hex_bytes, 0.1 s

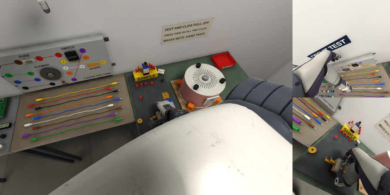R 79 696 289, -1 100 0, -27 0 96, 23, tips 16 21 107, 17 73 107, 7 45 62, -10 43 56, -22 42 51. L -292 202 429, 0 100 0, 56 0 -83, 96, tips 15 12 123, 21 -106 124, 4 -106 125, -13 -107 122, -28 -104 102. Base. Head -34 60. Camera 1523, 0 87 50, 100 0 0

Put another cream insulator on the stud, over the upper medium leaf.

800800800800800800EA17FA7508397E68A6844800800800800800800800800800800800800800800800000800800800800800800800800800800800800800800800800800800800800
